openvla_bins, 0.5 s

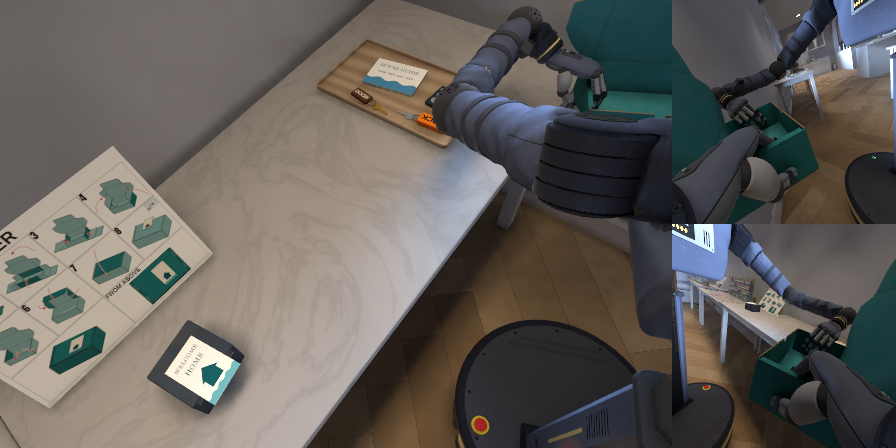R 767 -214 866, -24 81 53, -97 -21 -12, 3, tips 19 36 124, 18 55 126, 4 52 126, -12 49 121, -27 50 109. L 530 -246 931, 29 83 47, -81 -5 58, 3, tips 23 -41 122, 21 -60 125, 4 -58 124, -12 -59 120, -28 -61 110. Base. Camera 811, -13 -53 -84

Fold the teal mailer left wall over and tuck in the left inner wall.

127 128 128 128 128 128 0 128 128 128 128 128 128 128 128 128 128 128 128 128 128 128 127 128 128 128 127 127 0 128 128 128 128 128 128 128 128 128 128 128 128 128 128 128 169 134 189
